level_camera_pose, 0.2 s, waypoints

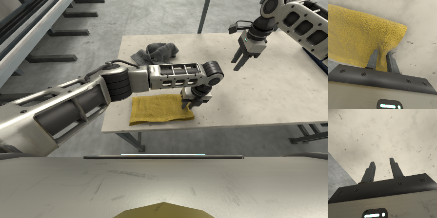R 328 344 414, 0 100 0, 9 0 100, 41. L 111 458 258, -18 98 -1, 98 18 6, 26. Base. Head 0 62. Camera 1276, 0 88 47, 100 0 0
R582586354500600500509500600041 L528615314482598499598518506026 B500500500 E500500

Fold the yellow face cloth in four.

L527615314481598499598519506021
